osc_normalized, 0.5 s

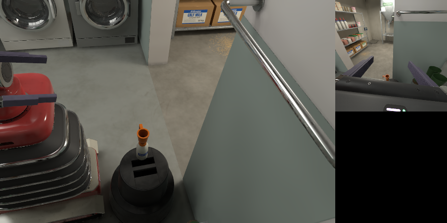R 242 -198 1146, 93 20 -31, 16 -98 -14, 128. Camera 381 -755 1654, 24 59 -77, 96 -25 11

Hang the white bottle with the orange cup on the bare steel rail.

[0.075, -0.129, -0.733, -0.141, 0.205, 0.289, -1.00]
